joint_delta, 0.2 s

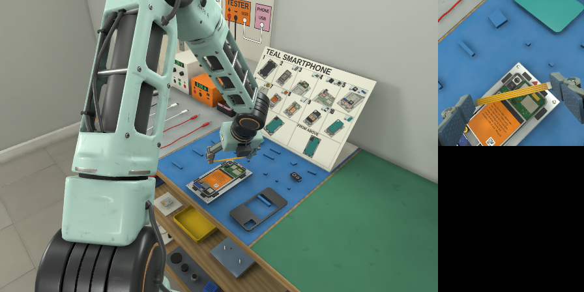R joints -9 39 -26 116 -91 -35 -116, 581 -15 70, 44 27 -86, 48 -88 -3, 109. Torso joints 405. Base. Camera -120 -171 647, 77 21 -60, 26 -96 0

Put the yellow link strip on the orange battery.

R539508509510519431381496 B500500500
